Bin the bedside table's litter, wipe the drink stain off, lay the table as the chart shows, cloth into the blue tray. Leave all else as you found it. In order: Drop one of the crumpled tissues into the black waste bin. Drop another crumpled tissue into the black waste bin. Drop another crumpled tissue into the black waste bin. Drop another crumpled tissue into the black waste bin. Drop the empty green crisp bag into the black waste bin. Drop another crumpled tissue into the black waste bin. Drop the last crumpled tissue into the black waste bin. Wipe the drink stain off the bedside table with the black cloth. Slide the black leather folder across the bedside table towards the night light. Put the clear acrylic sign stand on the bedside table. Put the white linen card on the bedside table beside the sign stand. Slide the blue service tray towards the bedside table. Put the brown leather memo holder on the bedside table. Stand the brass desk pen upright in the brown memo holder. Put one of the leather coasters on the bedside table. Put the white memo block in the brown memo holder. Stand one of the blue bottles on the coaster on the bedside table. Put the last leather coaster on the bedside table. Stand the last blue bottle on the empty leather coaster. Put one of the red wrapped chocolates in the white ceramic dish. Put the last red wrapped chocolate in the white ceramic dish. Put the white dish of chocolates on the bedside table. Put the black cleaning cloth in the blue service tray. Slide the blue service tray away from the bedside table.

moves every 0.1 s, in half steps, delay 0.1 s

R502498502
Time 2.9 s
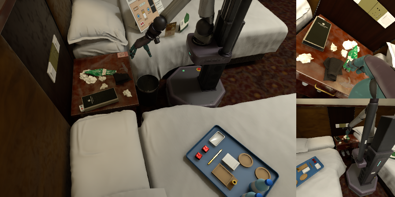C554 R487695478500600500400500491096t515488623i521606624m504606625r487607622l472604602e577591518

hold
Ri501500500r500489501l500498501
Ri502500500m501500500r500458494l502476507
Ri502500500m502500500r502437467l506446496
Rm502500500r503449447l507439468
Rr502477457l505461455
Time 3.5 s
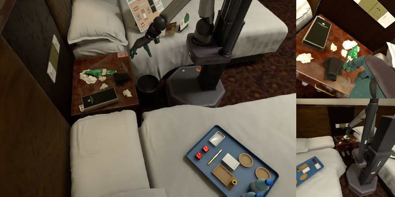C554 R487694478500600500400500491096t515488623i523605624m505606625r488562613l474577609e577591518

Rl501489465
Rl500500486
Rr500500498l501500496
Rr500500498l501500498 B505501500
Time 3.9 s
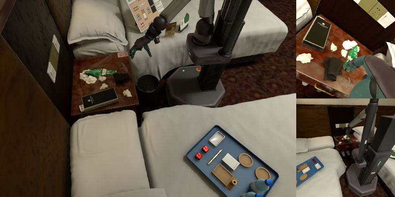C554 R487694478500600500400500491096t515488623i523606624m506606625r490539571l478538563e577591518

Rr500500498l501500498 B518503500
Rr500500498 B532505500
Rr500500498l500500499 B539506500
B533505500
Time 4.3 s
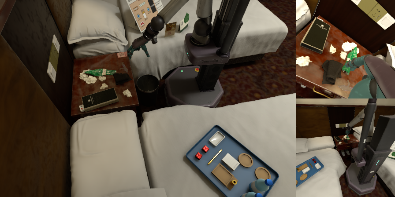C554 R481694477500600500400500491096t515488623i523606624m506606625r490539568l479538561e571591517

Rr500501499l500501499 B517502500
Rr500501499
hold
hold
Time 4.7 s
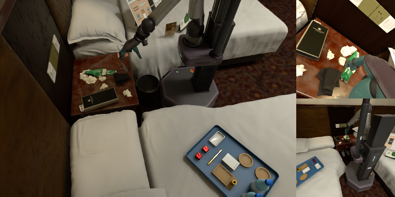C554 R472695475500600500400500491096t515488623i523606624m506606625r490540567l479539560e562591515

hold
hold
hold
hold
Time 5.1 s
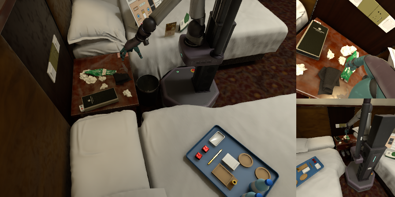C554 R472695475500600500400500491096t515488623i523606624m506606625r490540567l479539560e563591515

R500478498500498500500t500510501i500486501m500489500
R498464489500494500500t500512501i500485501m500488500
R488488467500484500500t500513501i501488500m500488500
R480532443500472500500t500505500m500495500
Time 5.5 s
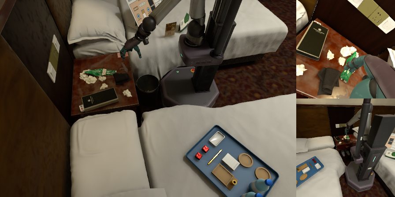C554 R472692474500600500401500490085t515496624i523593626m506598625r490540567l479539560e563591515

R474576426500464500500t500505500m500495500
R471592417498460500500t500504500i500497500m500498500r500500499
R471598417498460502500t500512500i499494500m500495499r500500497l500500498
R471596417498460502500t500501500i499500500m500499500r500500499l500500499
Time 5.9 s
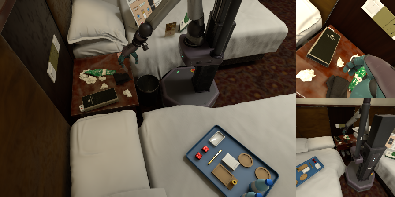C554 R468700464501600501404501472071t515504624i524589625m506591625r490540566l479539560e553594510

R472594421498462502500t500498500i500502500r500500501l500500501
R474588426498464500500l500500501
R479574439498470500500
R485556452498476502500
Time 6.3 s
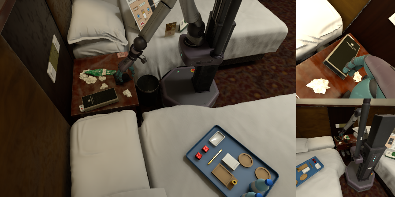C554 R463716450500600500412501452069t515505624i524589625m506590625r490540566l478539560e536603503

R491532472
R496514487500494502500
hold
hold
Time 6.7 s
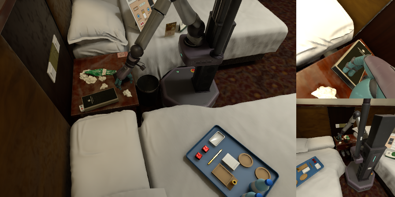C554 R461724444500600500418500443070t515505624i524589625m506590625r490540566l478539560e529608501

hold
hold
hold
R504496503
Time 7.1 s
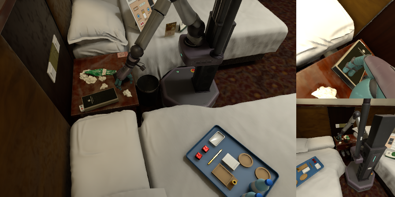C554 R461724443500600500418500443070t515505624i524589625m506590625r490540566l478539560e529608501

hold
hold
R502498502
hold
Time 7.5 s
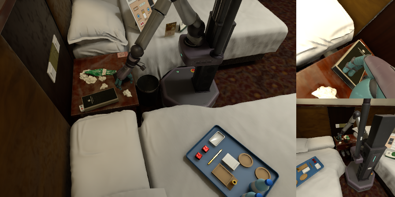C554 R461724444500600500418500443070t515505624i524589625m506590625r490540566l478539560e529608501

hold
R504520503
R505546505
R505574505
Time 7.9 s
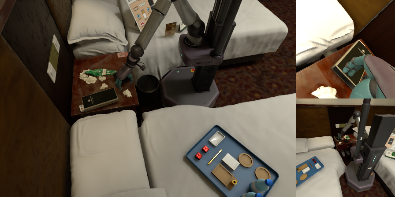C554 R461724444500600500418500443070t515505624i524589625m506590625r490540566l478539560e529608501

R505586505
R505582505
R504566503
R502540502
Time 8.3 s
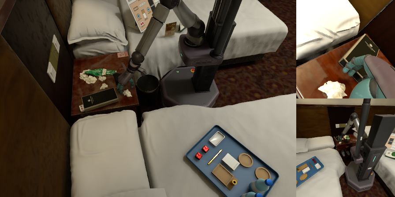C554 R462737444500600500418500443070t515505624i524589625m506590625r490540566l478539560e526614492

hold
hold
hold
hold
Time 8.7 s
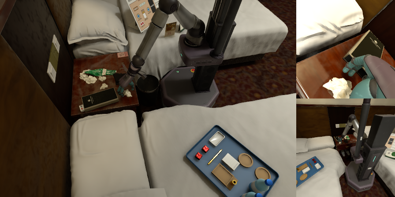C554 R462743444500600500418500443070t515505624i524589625m506590625r490540566l478539560e525618489

R502500502
R502502502
R502506500
R502506500
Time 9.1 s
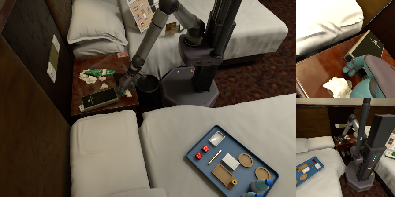C554 R462743444500600500418500443070t515505624i524589625m506590625r490540566l478539560e525618488

R500508500
R500506500
R500508500
R502508500
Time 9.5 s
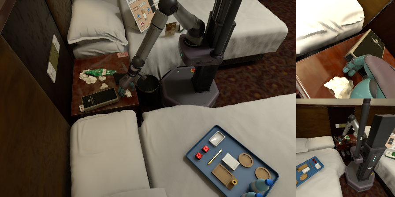C554 R462744444500600500418500443070t515505624i524589625m506590625r490540566l478539560e524619487

hold
R502498502
hold
hold
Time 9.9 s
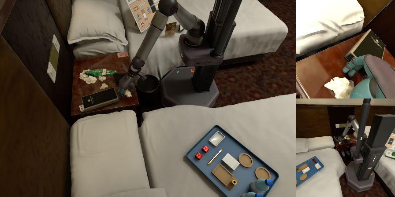C554 R462745444500600500418500443070t515504624i524589625m506589625r490540566l478539560e524619487

Rm501500500
hold
hold
R504498501
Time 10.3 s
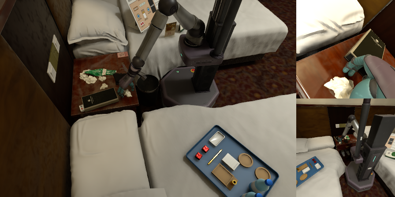C554 R462745444500600500418500443070t515504624i524589625m507589625r490540566l478539560e524619487

R504496501t500505500i500495500m500495500
hold
Ri500495500m499495500
Rt500504500i500495500m499495500
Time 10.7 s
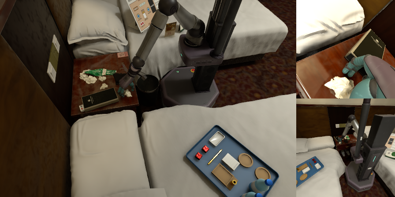C554 R462745444500600500418500443065t515507624i524586625m507587625r490540566l478539560e524619487

Rt500504500i500495500m500495500
Rt500504500i500495500m500495500
Rt500504500i500495500m500495500
Rt500504500i500495500m500495500
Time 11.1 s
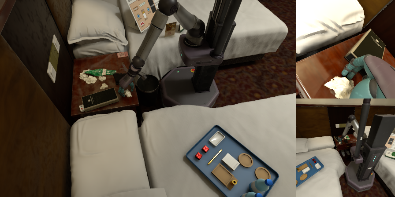C554 R462744444500600500418500443053t515512624i524579625m506580625r490540566l478539560e524619487

Rt500504500i500495500m500495500
Rt500504500i500495500m500495500
Rt500504500i500495500m500495500
Rt500504500i500495500m500495500
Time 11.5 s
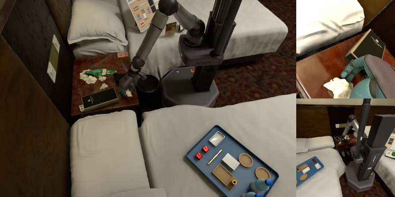C554 R462744444500600500418500443043t515516624i524574625m506574625r490540566l478539560e524619487

Rt500505500i500495500m500495500
Rt500505500i500495500m500495500
Rt500505500i500495500m500495500
Rt500505500i500495500m500495500
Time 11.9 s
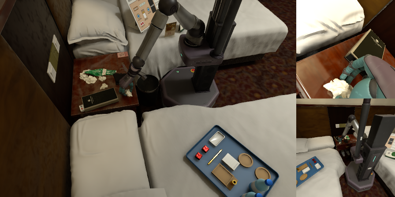C554 R462744444500600500418500443030t515522624i524567625m506567625r490540566l478539560e524619487

Rt500505500i500495500m500495500
Rt500505500i500495500m500495500
Rt500505500i500495500m500495500
Rt500505500i500495500m500495500
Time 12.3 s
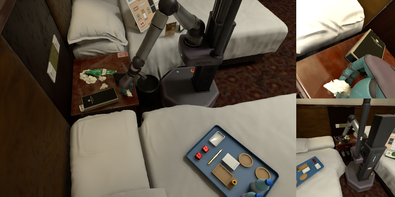C554 R462744444500600500418500443018t515528625i524561625m506561625r490540566l478539560e524619487

Rt500505500i500495500m500495500
Rt500505500i500495500m500495500
Rt500505500i500494500m500495500
Rt500505500i500494500m500495500
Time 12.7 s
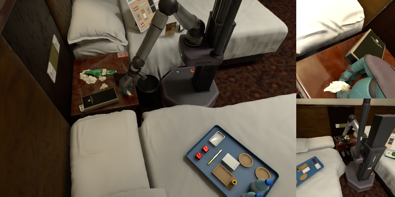C554 R462744444500600500418500443006t515534625i524555626m506555625r490540566l478539560e524619487

Rt499506500i500494499m500495500
Rt499506500m500495500
Rt500506500i500497499
Rt500508499
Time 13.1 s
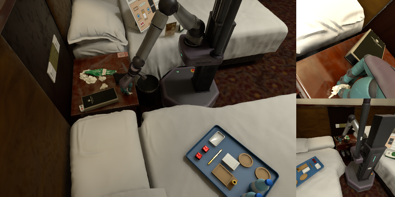C554 R462744444500600500418500443000t515538625i524549625m506550626r490540566l478539560e524619487

Rt501508497i498496498m500496497r500500499
Rt501515495i497493498m499492496r500500497l501500498
Rt502521492i496490496m499489494
Rt502522492r500500497l501501497
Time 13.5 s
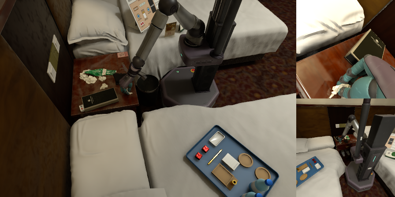C554 R462744444500600500418500443000t515539625i524549625m507550626r490540565l478539559e524619487

Rr500500497
Rr500500497l501500498
Rr500500497l500500498
Rr500500497l500500498
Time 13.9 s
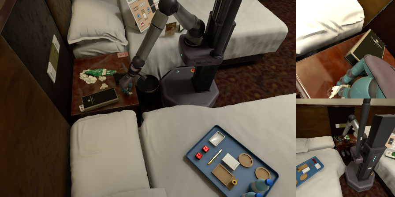C554 R462744444500600500418500443000t515539626i525548625m509549626r490540562l479540556e525619487

Rl500500498
Rr500501497l500501498
Rl500501498
R501484504l500501498
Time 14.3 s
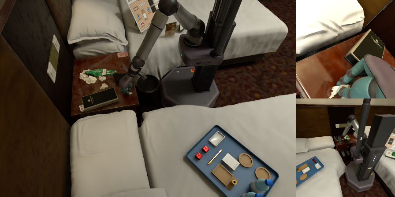C554 R462744444500600500418500443000t515539626i525548625m508549626r490540559l479540553e525619487

R503458507r500501499
R508440530498502500500l500501499
R519438569498504500500r500501499
R531452606500506500500r499501499
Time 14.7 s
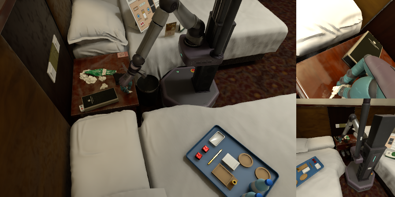C554 R462739445500600500418500443000t515539626i525548625m508549626r490541557l478541551e526615491

R537464627500508500500r499502499
R540482634500510500500
R541498636500510500500
R544522633500512498500
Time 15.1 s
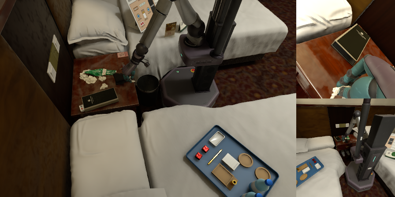C554 R467733464500600500415499447000t515539626i525548625m508549626r490543556l478542551e531606503

R545542627500512498500
R546564619500514498500
R546580611500514500500
R545590604500514500500e433560477
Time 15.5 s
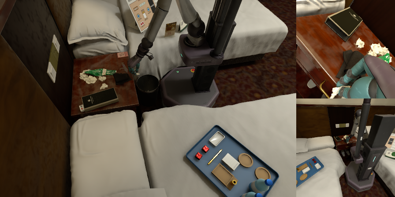C554 R475738485500600499412500453000t515539626i525548625m508549626r490543556l478542551e530605508

R542598598500514500500e419576476
R542604589500514500500e410594483
R541610585502514500500
R539612581502514500500
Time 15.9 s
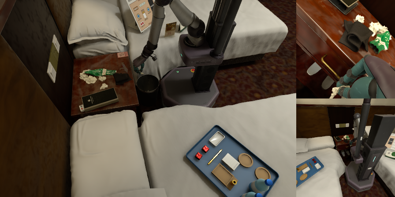C554 R482754502500600499408500460000t515539626i525548625m508549626r490543556l478542551e517617505

R540614579502514500500
R540616577500514500500
R540618577500514502500
R540618577500514502500
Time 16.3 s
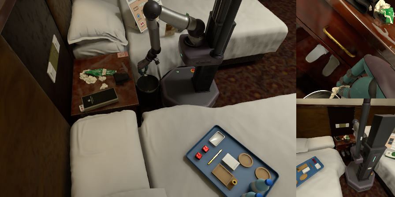C554 R488773515501600500406500467000t515539626i525548625m508549626r490543556l478542551e502637506

R539616575500514500500
R537616570500514500500e464648548
R534616566500512500500e475640546
R529606550500508500500
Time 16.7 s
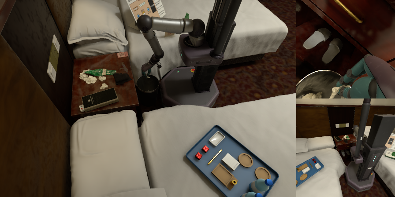C554 R494793527500600500403500475000t515539626i525548625m508549626r490543556l478542551e493662514

R519590530
R510564514t501519493i497493497m497492495r500500501
Rt501507496i499503500m499502497r500499502l500500502
Rt500493499i501514501m499514500r500498505l501497505
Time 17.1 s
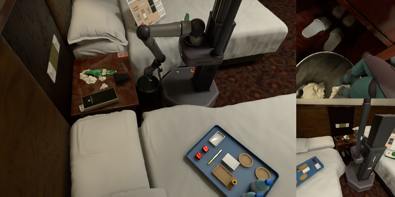C554 R498809534500600499402500478000t515539626i525548625m508549626r490543556l478542551e491680520

R500502500t500487499i500518501m500518500r500498508l501497507
Rt500485500i500517499m499516500
Rt500492500i499510499m499507500r500499505l500500504
Ri499503500m500502500r500500502
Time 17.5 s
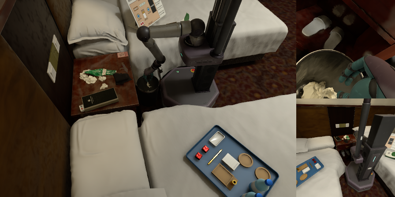C554 R498811534500600500402500478021t515529624i524564626m506566625r490541564l479539558e491682520

hold
Rl501500500
hold
hold
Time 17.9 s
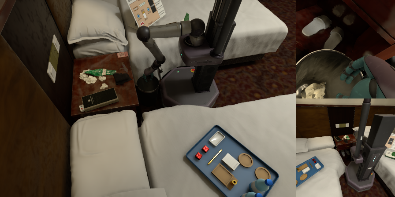C554 R498811534500600500402500478027t515526624i523567626m506568625r490541566l478539560e491682520

hold
hold
R498500500
hold
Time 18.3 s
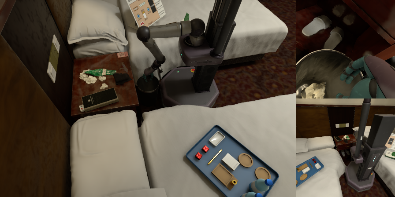C554 R498811534500600500402500478027t515526624i523567626m506568625r490541566l479539559e491682520

hold
hold
R500470500
R500440500
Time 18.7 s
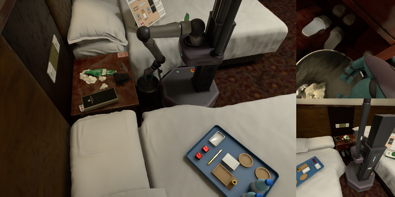C554 R497811534500600500402500478027t515526624i523567626m506568625r490541566l479539559e491682520

R500402500
R500380498
R497366495e518360481
R491360492t500494500i500506500m500505500e532350480
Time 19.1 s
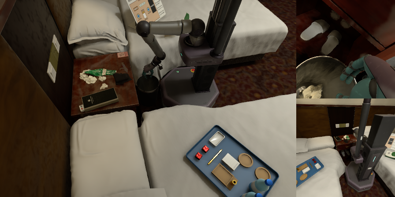C554 R497798533500600500402500478027t515526624i523567626m506568625r490541566l479539559e491669519

R481362482500498500500t500483500i500517500m500516500e547342476
R470364474e562336473
R459370461500496500500e579340472
R450374454500494500500e593346473
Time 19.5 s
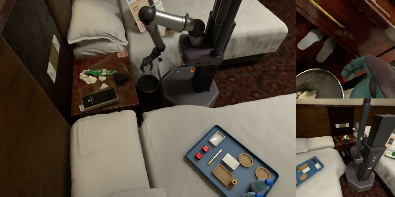C554 R494775531500600500403500478053t515513624i523581626m507581626r490541566l479539559e498643515

R443380446500492500500m500501500e601358481
R436386443500492500500e606372490
R432390438500492500500e604390500
R429394437500490500500e600406511
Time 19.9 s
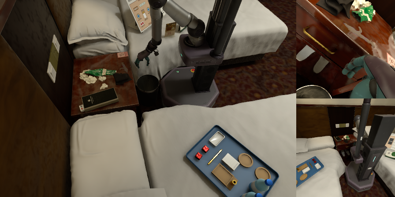C554 R485755523500600500403500474060t515509624i523584626m507584625r490541566l479539559e514619511

R427394435500490500500
R425398433500490500500
R422402430500492500500
R422410430500492500500
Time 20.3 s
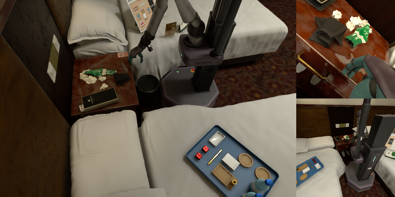C554 R473738512501600500405500469060t515509624i523584626m507584625r490541566l479539559e529605514

R430428438
R441444448500496502500
R449458456
R451462456498496502500
